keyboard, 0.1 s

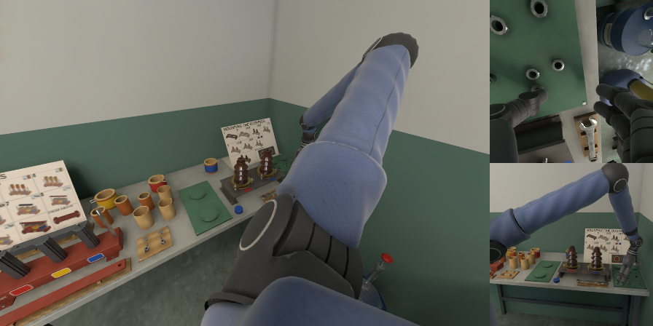R 327 610 818, -16 96 -24, 30 -18 -94, 74, tips 0 -49 177, 15 48 178, -15 48 178. Base. Head -68 32. Camera 642, 0 53 85, 100 0 0

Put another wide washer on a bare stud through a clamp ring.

> r1 x3 thumb 0 3 -3 index 0 -2 -3 middle 0 -2 -3
